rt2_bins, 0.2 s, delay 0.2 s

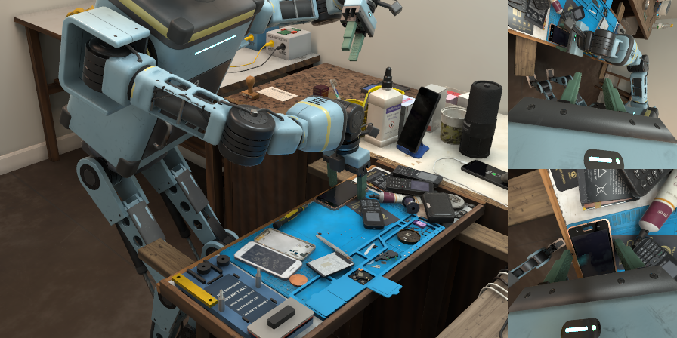R 478 106 778, 4 16 -99, 96 -26 0, 78. L 412 225 1089, 9 -72 -69, -14 -70 70, 41. Base. Camera 945 -1145 1535, -45 76 -47, 86 51 0

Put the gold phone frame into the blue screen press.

0 128 128 128 128 128 128 85 128 128 128 128 128 128 161 128 128 128
